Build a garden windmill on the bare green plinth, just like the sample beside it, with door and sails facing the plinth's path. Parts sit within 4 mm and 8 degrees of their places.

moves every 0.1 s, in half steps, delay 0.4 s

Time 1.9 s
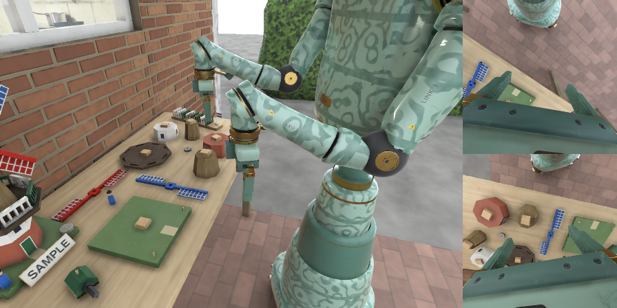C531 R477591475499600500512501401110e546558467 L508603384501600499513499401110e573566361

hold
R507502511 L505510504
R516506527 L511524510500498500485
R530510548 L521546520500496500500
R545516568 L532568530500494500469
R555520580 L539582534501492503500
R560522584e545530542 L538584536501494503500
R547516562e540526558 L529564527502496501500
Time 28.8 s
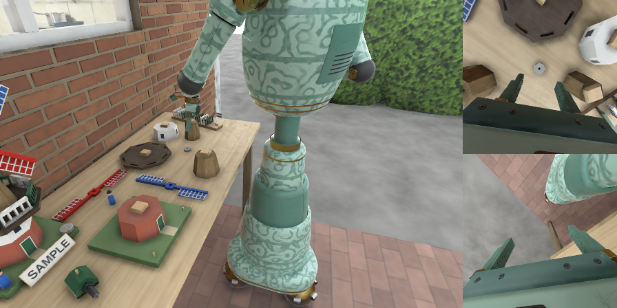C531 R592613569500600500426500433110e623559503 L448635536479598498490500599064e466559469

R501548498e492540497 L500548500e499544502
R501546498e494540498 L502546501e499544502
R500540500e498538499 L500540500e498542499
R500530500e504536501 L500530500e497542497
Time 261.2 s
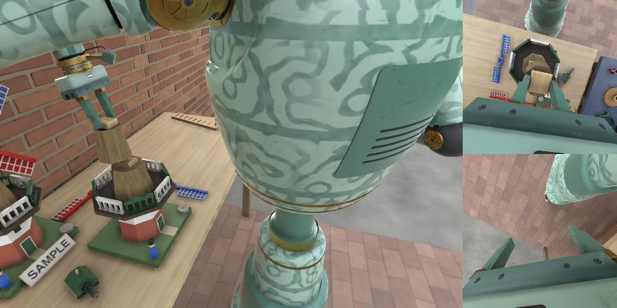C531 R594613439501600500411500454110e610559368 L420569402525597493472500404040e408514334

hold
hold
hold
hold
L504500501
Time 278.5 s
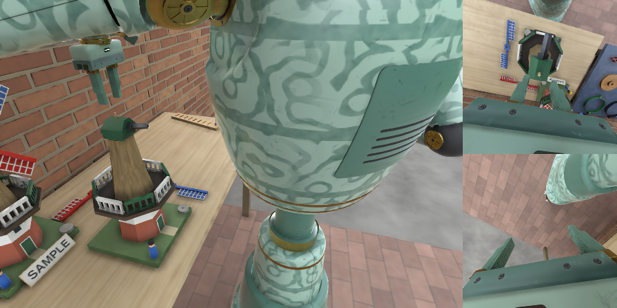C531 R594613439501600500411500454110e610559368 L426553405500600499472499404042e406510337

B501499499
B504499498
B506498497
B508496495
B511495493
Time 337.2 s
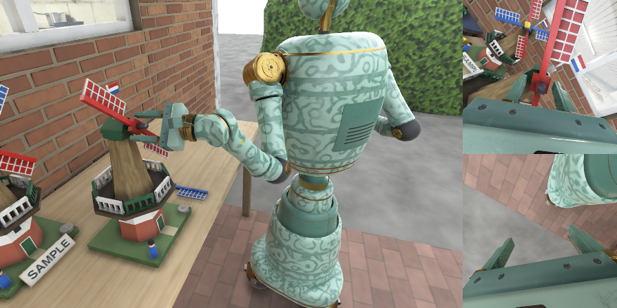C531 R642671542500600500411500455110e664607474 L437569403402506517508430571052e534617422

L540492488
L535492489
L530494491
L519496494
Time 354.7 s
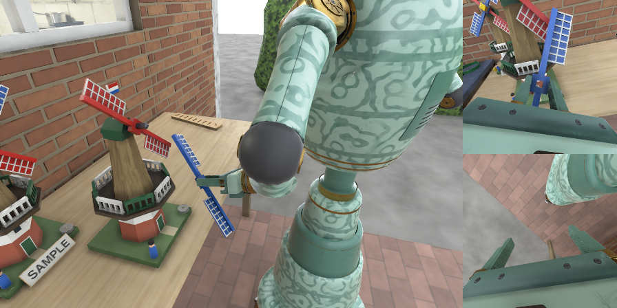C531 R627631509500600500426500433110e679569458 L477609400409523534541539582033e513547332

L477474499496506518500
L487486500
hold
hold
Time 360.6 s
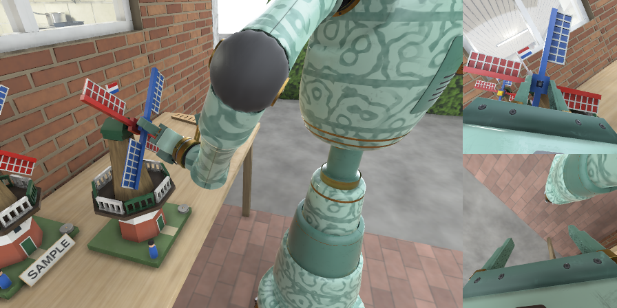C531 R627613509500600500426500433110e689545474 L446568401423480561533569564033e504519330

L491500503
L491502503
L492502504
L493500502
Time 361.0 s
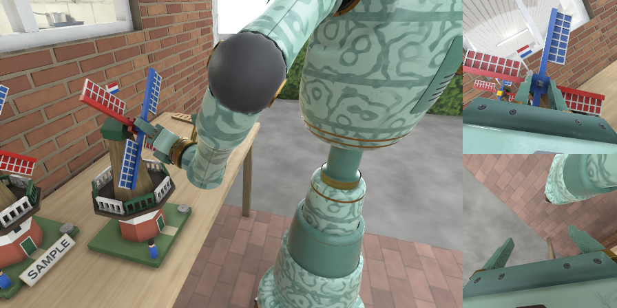C531 R627613509500600500426500433110e689545474 L444568402423480561533569564033e504520331

hold
L500500500
hold
hold
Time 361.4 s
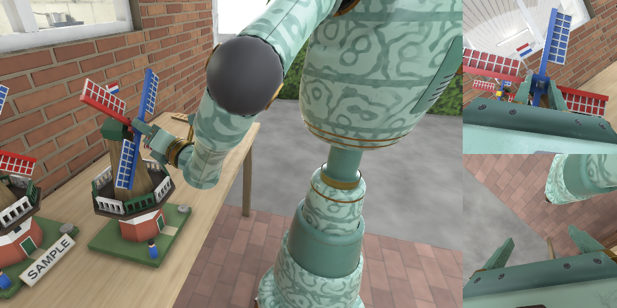C531 R627613509500600500426500433110e689545474 L442568402423480561533569564033e503521332

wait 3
L499500497500504500500
L500500494500510500500
L498500493500512500500
L498498493500510500500
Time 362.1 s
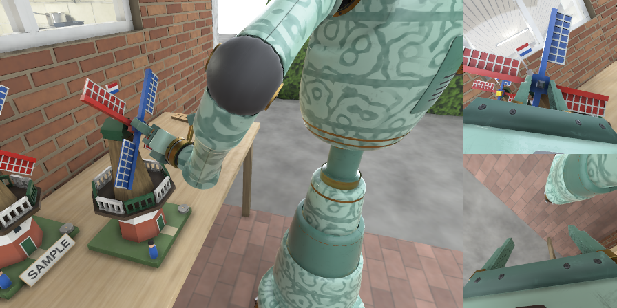C531 R627613509500600500426500433110e689545474 L442568402423480561533569564033e503521332

L499500497500502500500
L499500502500496500500
L501500503500492500500
L501500503500492500500
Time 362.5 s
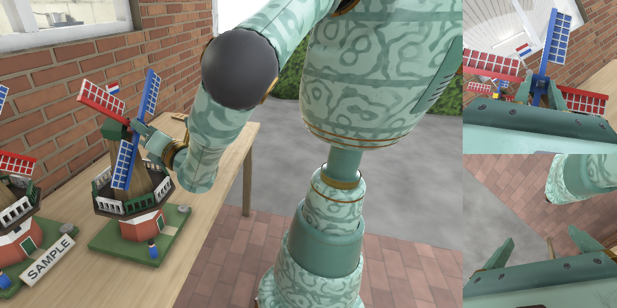C531 R627613509500600500426500433110e689545474 L442569401428480566538569562033e502519332

L501500504500494500500
L501500504500494500500
hold
L501500503500496500500
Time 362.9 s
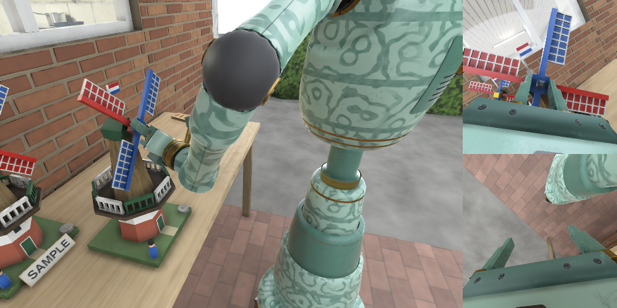C531 R627613509500600500426500433110e689545474 L442569402426480564536569563033e502519332

hold
hold
hold
hold
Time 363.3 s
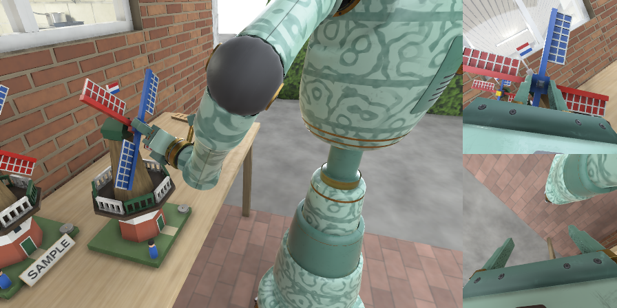C531 R627613509500600500426500433110e689545474 L442569402423480561533569564033e503521331

hold
L499500502
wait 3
L500500500500498500500
hold
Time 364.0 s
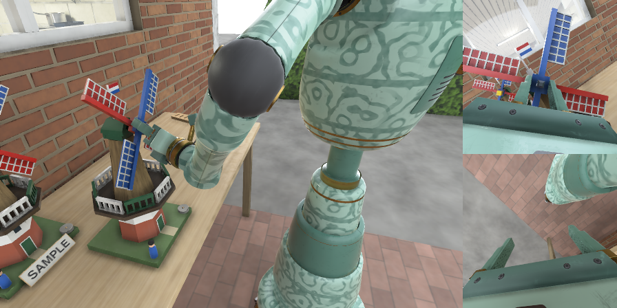C531 R627613509500600500426500433110e689545474 L442569403423480560533569564033e504521332

L499500502
hold
hold
hold
L500500500500500500519
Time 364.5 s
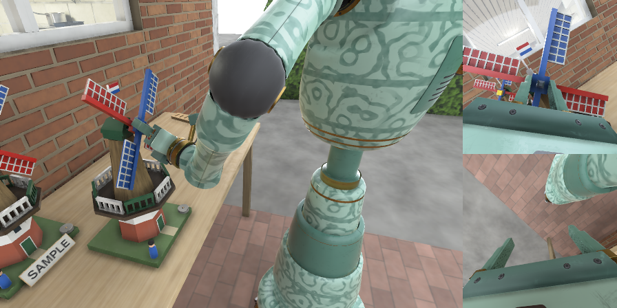C531 R627613509500600500426500433110e689545474 L442569403422480560532569565033e504522332

hold
hold
hold
hold
hold
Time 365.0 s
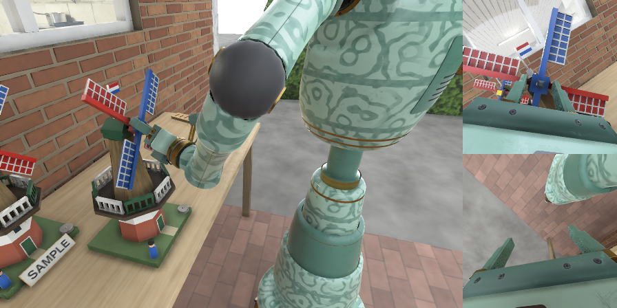C531 R627613509500600500426500433110e689545474 L442569403422480560532569565052e504522332

L514498496
L528494492
L538492487
L542492489
L549494493
L555494500
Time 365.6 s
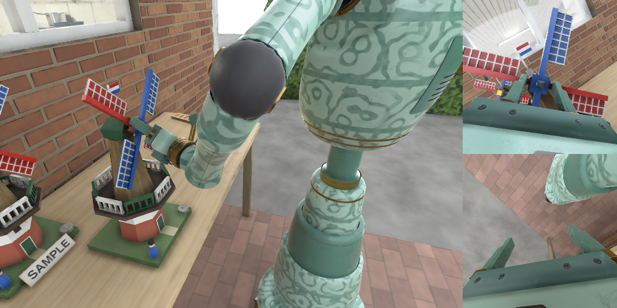C531 R627613509500600500426500433110e689545474 L443569402422480560532569565052e504521331

L573498510
L588498519500500500496
L597498524
L597500524499502502496
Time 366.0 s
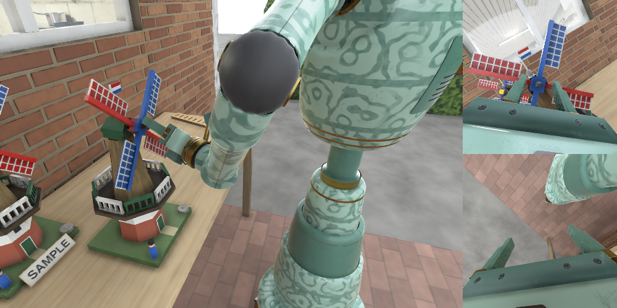C531 R627613509500600500426500433110e689545474 L453567400422480560532569565052e508519328

L597500526
L596500528500502500497e540528501
L594500527e539528503
L590500526
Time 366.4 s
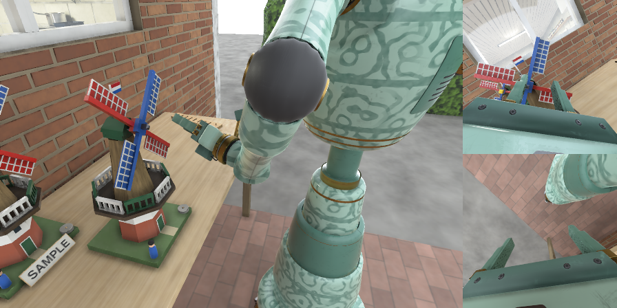C531 R627613509500600500426500433110e689545474 L471567403422481559532569565048e516521326

L571500522
L548500514
L525500508
hold
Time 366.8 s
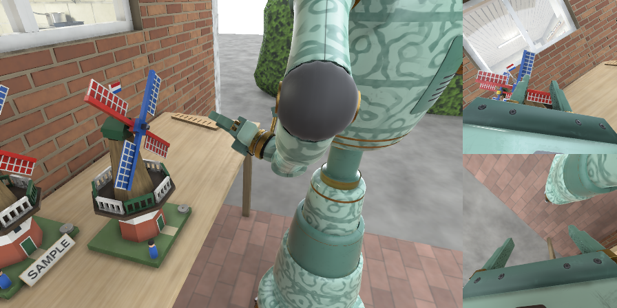C531 R627613509500600500426500433110e689545474 L492567409422481559532569565042e525527326

hold
hold
hold
B501504502
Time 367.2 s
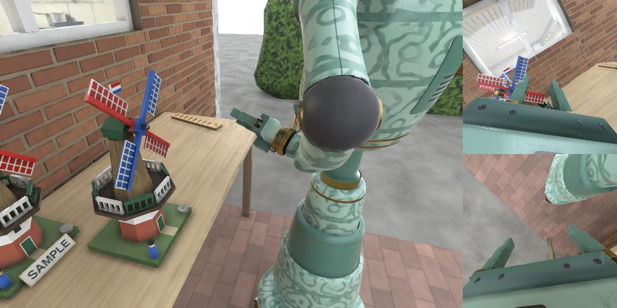C531 R627613509500600500426500433110e689545474 L503567412422480559532569565042e532531326

B503511505
B505518508
B506526512
B508533515
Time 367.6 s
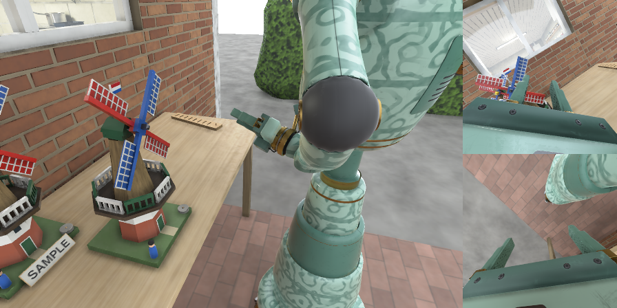C531 R627613509500600500426500433110e689545474 L503567412422480560532569564042e531531326

B510539517
B511544520
B511549522
B512552523
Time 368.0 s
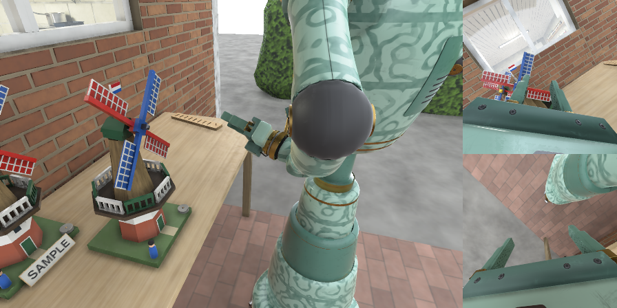C531 R616613505500600500428500431110e681545472 L495567405421480557530569565042e527531321

B513554524
B513556525
B513555525
B513555525
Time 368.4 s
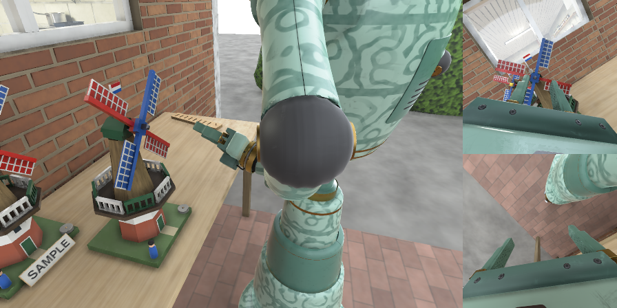C531 R593613497500600500432500426110e662545468 L479567389417480552526569567042e517531308

B512552524
B512550522
B511544520
B509539518
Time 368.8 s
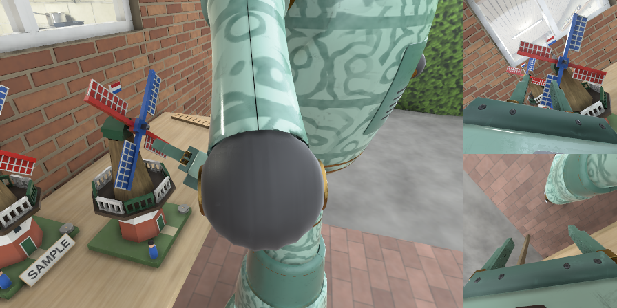C531 R567613484500600500438500422110e637545461 L460567369413480546521569569042e504531291

B508533515
B507526512
B505519508
B503512505
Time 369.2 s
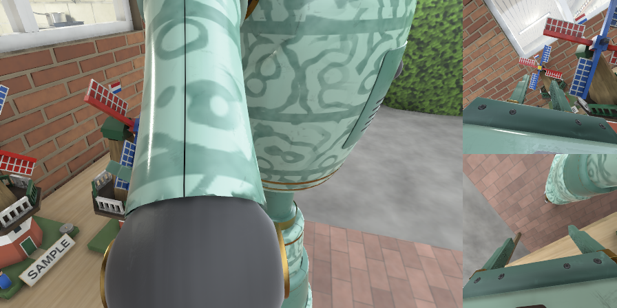C531 R544613472500600500443500418110e616545453 L446567349411480540517569570042e495531274

hold
hold
hold
L500500500
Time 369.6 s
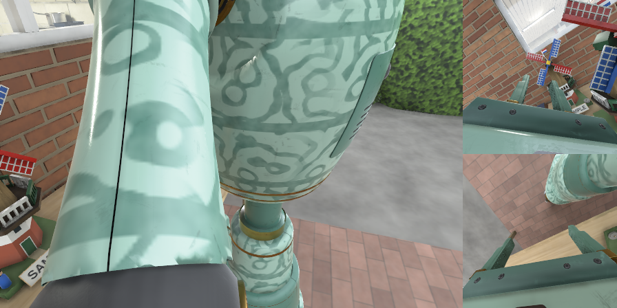C531 R534613465500600500446500416110e604545448 L439567340409480537514569571042e490531265

hold
hold
hold
hold
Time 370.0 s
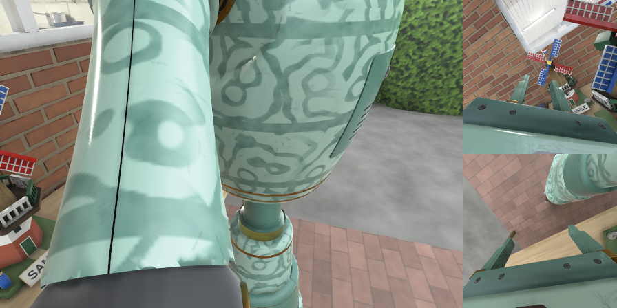C531 R533613465500600500446500416110e603545448 L439567340409480537514569571042e490531264

R500504500 L500504500
R500514500e501508515 L500514500e510514501
R500526500e504518527 L500528500e516526501
R502538501e504528527 L500538500e514536503
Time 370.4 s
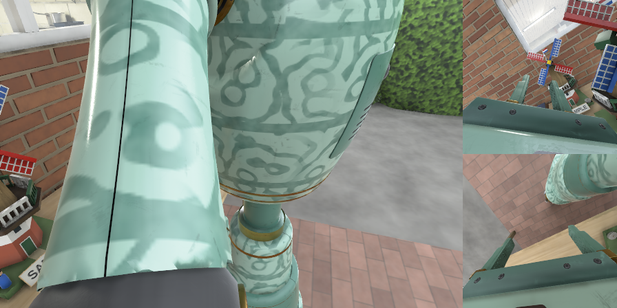C531 R533613465500600500446500416110e603545448 L439567339409480537514569571042e490531264

R500548500e499532521 L500546500e513542504
R500554500e498534518 L498554499e515546507
R500550500e499534516 L500552500e513544506
R500544500e499534515 L500544500e509540505
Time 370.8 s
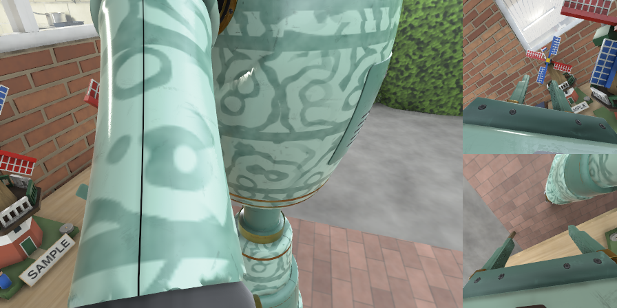C531 R533618465500600500446500416110e603547451 L439571339409480537514569571042e492534265

R500540500e500534513 L500540500e506538502
R500542500e498534512 L500542500e505538504
R500540500e498532512 L500540500e505536504
R500538500e498532512 L500538500e505534504
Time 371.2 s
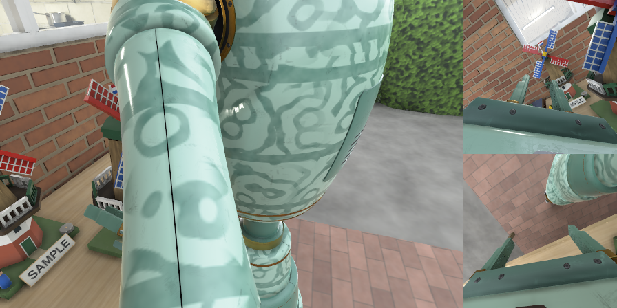C531 R533629465500600500446500416110e603555455 L439583339409480537514569571042e494544266

R500538500e498532512 L500540500e505536504
R500540500e497532514 L500542500e507536504
R500540500e497530514 L500540500e507536504
R500540500e497530516 L500538500e507534504
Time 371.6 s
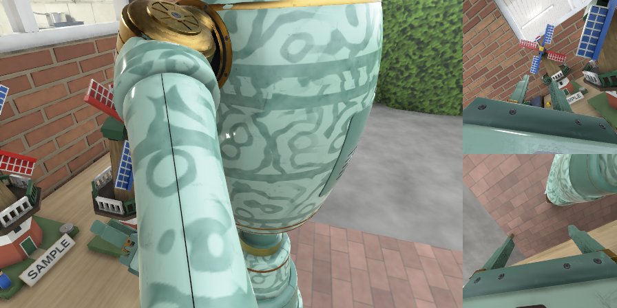C531 R533638465500600500446500416110e603562457 L439591339409480537514569571042e496552267

R500534500e498528518 L500534500e507532504
R500524500e500522519 L500524500e508524503
Re499508516 L500510500e508510501
R500502500
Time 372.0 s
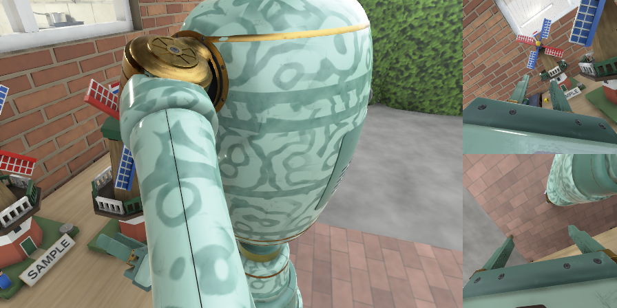C531 R533647465500600500446500416110e603569460 L439600339409480537514569571042e497560268

hold
hold
hold
L487488500502502494500
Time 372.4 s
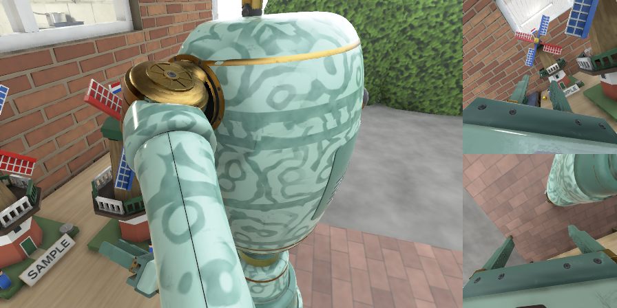C531 R533651465500600500446500416110e602573464 L439604340409480537514569571042e499565268

L469478498503502486500
L437486498503504478500
L410500499505506472500
L396514501506506468500
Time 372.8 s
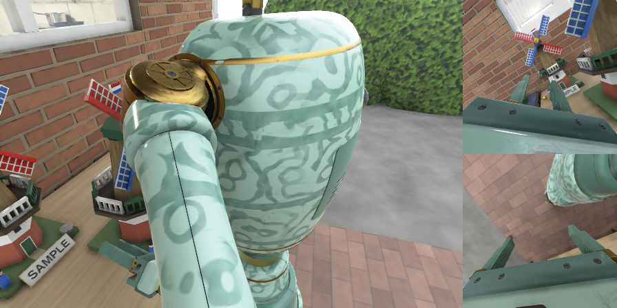C531 R533651465500600500446500416110e602573464 L439604339409481537515569571042e499565268

L394522500506504468500
L394526500507504466500
L395530498505502466500e423490495
L397534499505500466500e418490500
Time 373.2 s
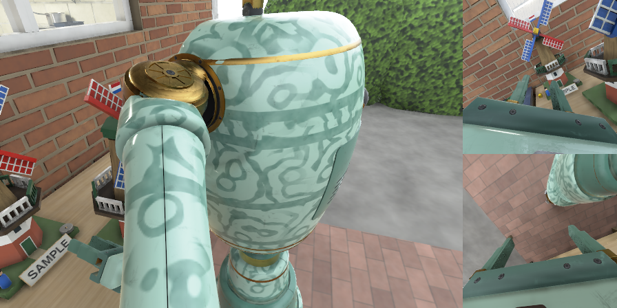C531 R533651465500600500446500416110e602573464 L424602339409495540529563572042e490560264

L395536498505500466500
L398536497505500466500
L398538497503498465500
L399540498503496465500
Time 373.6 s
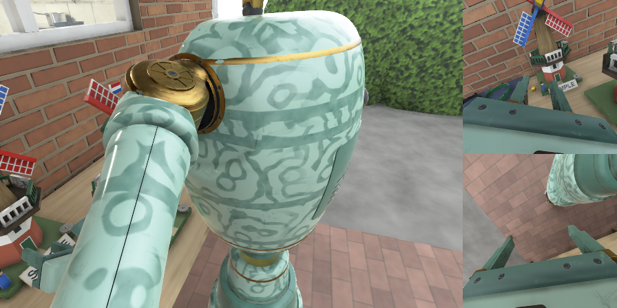C531 R533651465500600500446500416110e602573464 L401609340411516543545551574042e474558262

L401540500503496465500
L408540498503496467500
L417540497502494469500
L425540498501494473500
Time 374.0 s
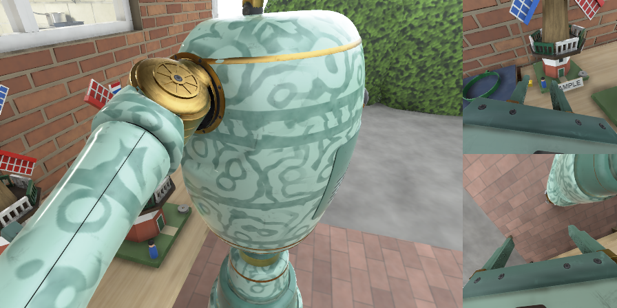C531 R533651465500600500446500416110e602573464 L378617340418536544556535575042e455556264

L434538501502496475500
L440540503501496477500
L446540505499496478500
L451542507499496478500
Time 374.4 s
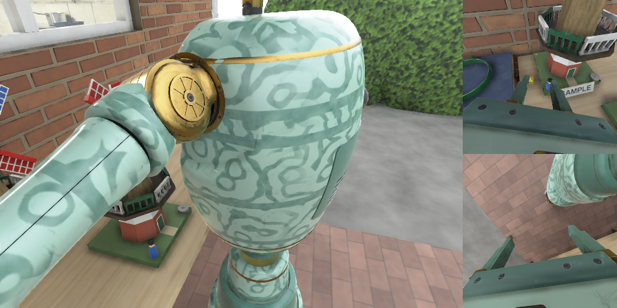C531 R533651465500600500446500416110e602573464 L359626340427553543559519578042e438554271

L458544507501496479500
L461544508500496481500
L470542509499496483500
L479532506498496487500
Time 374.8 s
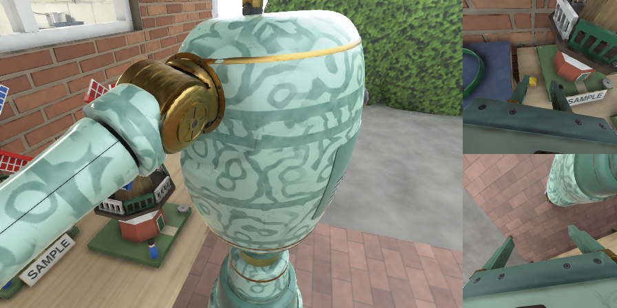C531 R533651465500600500446500416110e602573464 L346636340435564541559509580042e428557280

L489516501
hold
hold
hold
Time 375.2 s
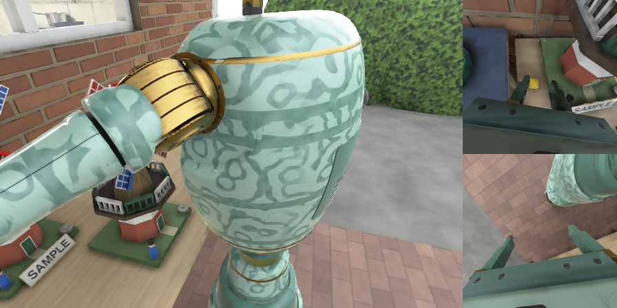C531 R533651465500600500446500416110e602573464 L338645342443572540557500582042e416556292

L502500501
hold
hold
L498514499499500497500
L496530499496500492500
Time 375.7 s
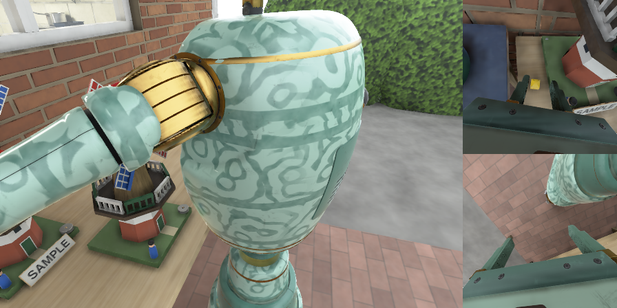C531 R533651465500600500446500416110e602573464 L338646342444573539557500582042e413555296

L491542501493502489500
L487550502491502489500
L484546503491502490500
L488540504492502493500
L492534506
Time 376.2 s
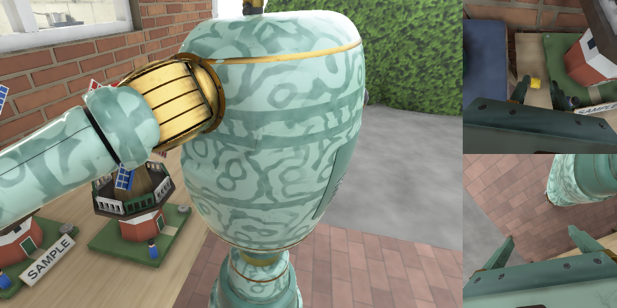C531 R533651465500600500446500416110e602573464 L338650342446575538557499582042e411555300

L494530504e509538528
L497518501e509526511
hold
hold
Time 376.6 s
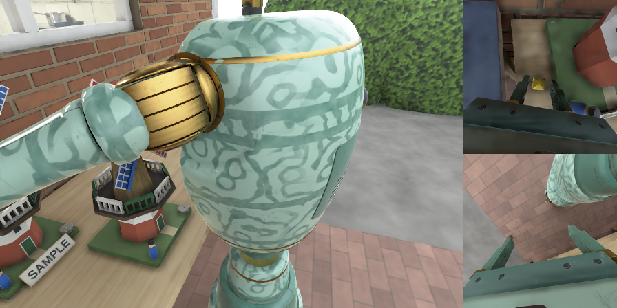C531 R533651465500600500446500416110e602573464 L335660343453581535559500581042e405558318

L503500499500500500460
L500500500500500500460
L500500500500500500467
hold
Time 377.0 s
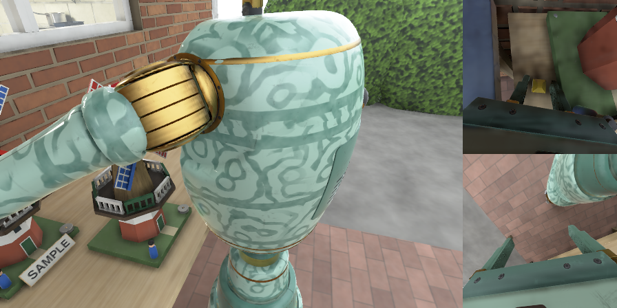C531 R533651465500600500446500416110e602573464 L334664343453581534559500581042e406563322

hold
hold
L506482496501498503500
L511462493504498506500
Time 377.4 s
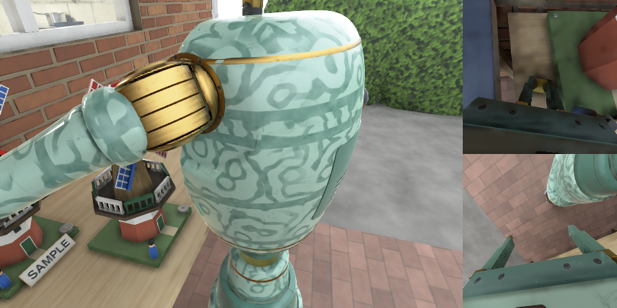C531 R533651465500600500446500416110e602573464 L334664343453581534559500581024e406563322

L515444494508498509500
L516436497509498510500
L513438498509500510500
L512448496508500509500
L521470488504500506500
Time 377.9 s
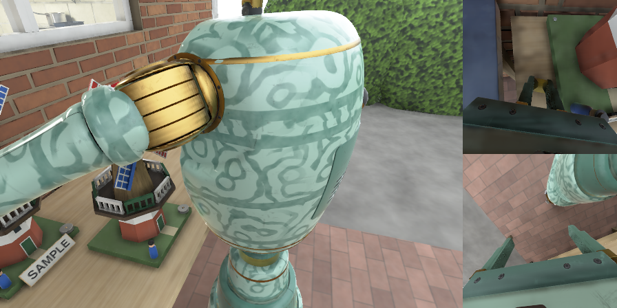C531 R533651465500600500446500416110e602573464 L335660343451580534558501582024e406559315

L537492479
L559502469502500501500
L579500465
L586494483
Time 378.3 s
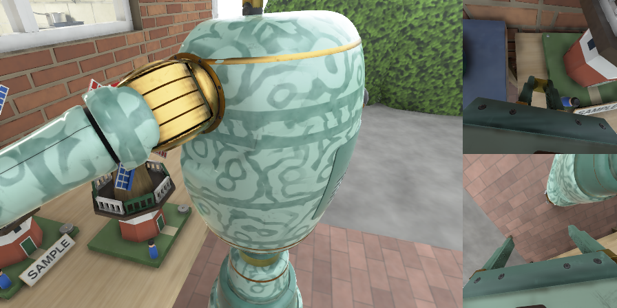C531 R533651465500600500446500416110e602573464 L338648342445574538557500582024e412555297

L590490509
L576490543
L557492568
L540504564
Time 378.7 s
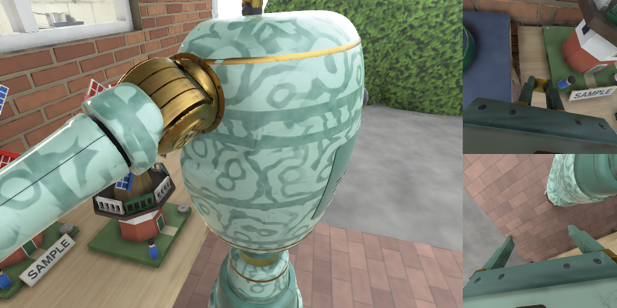C531 R533651465500600500446500416110e602573464 L350646336444574538557500582024e423556284

L526516542
L513514519
L506506506
hold
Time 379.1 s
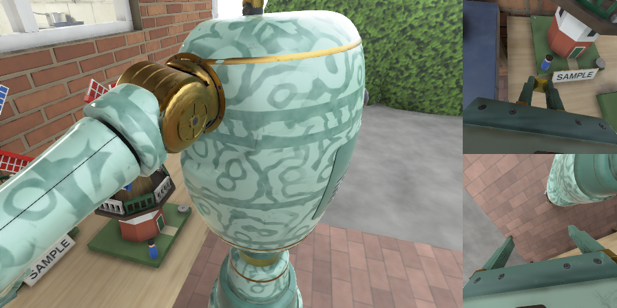C531 R533651465500600500446500416110e602573464 L366644344444573539557500582024e430557278

hold
hold
B494499500
B483496499
